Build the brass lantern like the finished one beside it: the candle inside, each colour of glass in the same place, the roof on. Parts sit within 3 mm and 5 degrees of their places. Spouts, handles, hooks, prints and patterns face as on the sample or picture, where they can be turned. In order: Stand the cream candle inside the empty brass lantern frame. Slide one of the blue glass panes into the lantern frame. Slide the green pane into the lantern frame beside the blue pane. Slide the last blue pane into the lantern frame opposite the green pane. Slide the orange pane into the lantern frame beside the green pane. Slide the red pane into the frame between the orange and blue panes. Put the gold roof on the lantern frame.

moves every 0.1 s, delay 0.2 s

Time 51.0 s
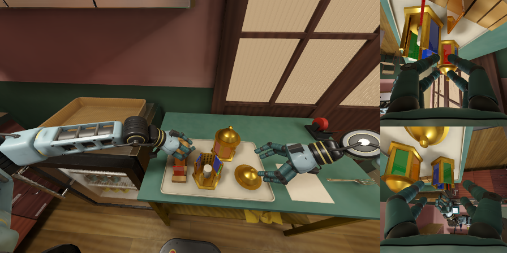C544 R561600305431571517476500403070t519457631i519543631m481543631r481457631e628553225 L496606326568571521471500596013t519515631i519485631m481485631r481515631e389560282

L485511501500524500500
L490512499500519500500
L494512499500513500500
L497509499500507500500
hold
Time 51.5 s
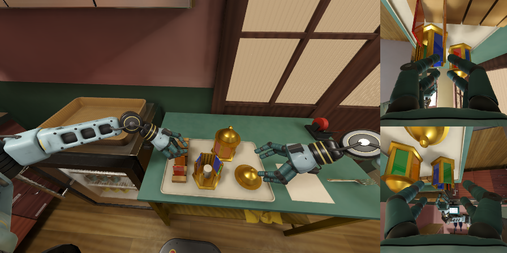C544 R561600305431571517476500403070t519457631i519543631m481543631r481457631e628553225 L490611326571571499501500600013t519515631i519485631m481485631r481515631e390563282

hold
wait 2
L500503499
L500508499
L499514499501500500500
L499518499t500496500i500504500m500505500r500495500
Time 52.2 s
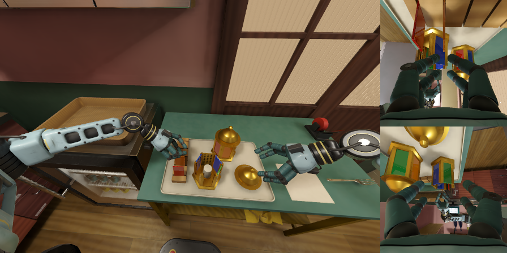C544 R561600305431571517476500403070t519457631i519543631m481543631r481457631e628553225 L490613326571571497504500600013t519515631i519485631m481485631r481515631e390564283

L499517499
L500512498t500496500m500505500r500495500
L500506499t500496500i500504500m500505500r500495500
Lt500496500i500504500m500505500r500495500
Lt500496500m500505500r500495500
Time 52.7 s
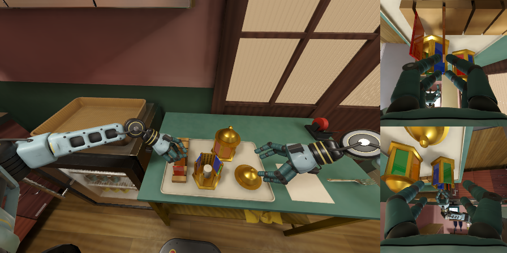C544 R561600305431571517476500403070t519457631i519543631m481543631r481457631e628553225 L490619326571571497504500600005t519511631i519489631m481490631r481510631e391566283

Lt500499500i500501500m500501500r500499500
Lt500497498i500506497m500506497r500494497
Lt500493496i500513494m500512493r500488493
L500494499t500491495i500515492m500515491r500485491
L499487499i500514493m500514492r500486492
L499475499t500491496i500514493m500514493r500486493
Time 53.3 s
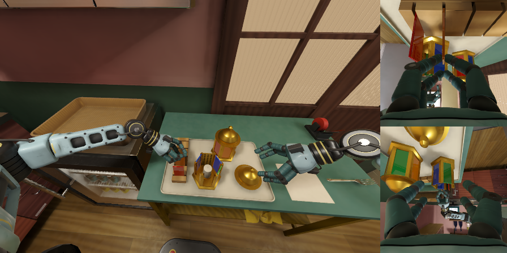C544 R561600305431571517476500403070t519457631i519543631m481543631r481457631e628553225 L490619326570571498504500600000t519507630i519492630m481495630r481506630e391566283

L499464499
L499452499500500499500e498482500
L499444499500501497500
L501442498500501496500
L503446496499501495500
